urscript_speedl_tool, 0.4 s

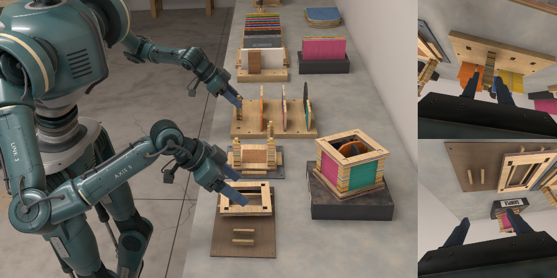R 26 628 838, 68 73 9, -13 0 99, 82. L 54 688 1394, 68 73 -7, 10 0 100, 36. Base. Camera 758, -3 51 86, 100 6 0

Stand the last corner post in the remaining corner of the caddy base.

speedl(in_tool([0.000, 0.000, 0.000, 0.00, 0.00, 0.00]), a=5) # right
rq_move(65) # right
speedl(in_tool([0.000, 0.000, 0.012, 0.00, 0.00, 0.00]), a=5) # left
rq_move(171) # left
set_base([0.000, 0.000, 0.000])
